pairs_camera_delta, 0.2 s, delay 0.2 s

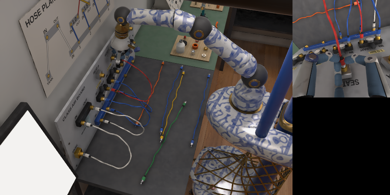R -130 -180 1464, -13 65 75, -87 28 -40, 10, tips 0 -13 131, 8 13 132, -11 -4 130. Base. Camera 2029, -1 -69 -72

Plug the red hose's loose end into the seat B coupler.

position x=+0 y=+0 z=+0 rotation rx=+0.0 ry=+0.1 rz=+0.0 grip=+19 thumb thumb_x=+0 thumb_y=-9 thumb_z=+1 index index_x=+10 index_y=+0 index_z=+0 middle middle_x=-14 middle_y=+12 middle_z=+2 | base forward=+0 left=+0 turn_left=+0.0
